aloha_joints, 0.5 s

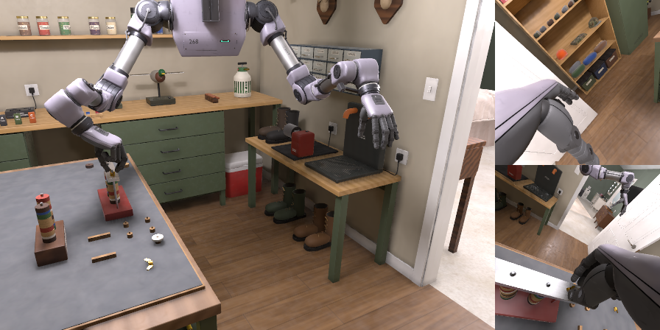R joints 19 30 87 68 -103 -80, 467 -363 178, 0 0 -100, 2 100 0, 14, tips 15 32 125, 22 61 126, 5 62 126, -11 40 66, -27 38 59. L joints 24 25 91 25 -78 0, 592 425 254, 0 0 -100, -100 0 0, 96, tips 15 12 123, 26 -105 124, 5 -106 125, -16 -106 122, -40 -102 103. Torso joints 754. Base. Camera 1568 -179 584, -91 20 -36, 21 98 0
[0.421, 0.430, 1.586, 0.428, -1.359, 0.007, 1.00, 0.015, 0.012, 0.123, 0.026, -0.105, 0.124, 0.005, -0.106, 0.125, -0.016, -0.106, 0.122, -0.040, -0.102, 0.103, 0.335, 0.527, 1.524, 1.190, -1.805, -1.393, 0.15, 0.015, 0.032, 0.125, 0.022, 0.061, 0.126, 0.005, 0.062, 0.126, -0.011, 0.040, 0.066, -0.027, 0.038, 0.059, 0.754, 0.000, 0.000, 0.000]

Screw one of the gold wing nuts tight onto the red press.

[0.421, 0.431, 1.586, 0.430, -1.359, 0.007, 1.00, 0.015, 0.012, 0.123, 0.026, -0.105, 0.124, 0.005, -0.106, 0.125, -0.016, -0.106, 0.122, -0.040, -0.102, 0.103, 0.188, 0.579, 1.674, 1.161, -1.525, -1.035, 0.00, 0.015, 0.041, 0.123, 0.021, 0.053, 0.125, 0.005, 0.055, 0.124, -0.012, 0.040, 0.065, -0.027, 0.038, 0.059, 0.754, 0.000, 0.000, 0.000]
